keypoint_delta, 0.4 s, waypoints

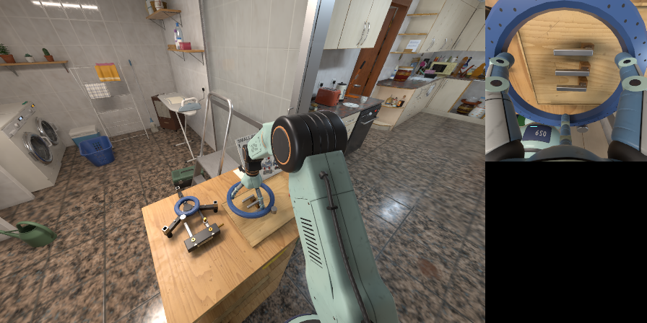R 41 600 530, 0 100 -1, 100 0 8, 142, tips 0 -89 143, 75 42 145, -74 41 145. Base. Camera 713, 0 59 81, 100 0 0

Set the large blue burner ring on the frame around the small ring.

R410490500500500500500500500t500485491i516510489m484510489 B500500500
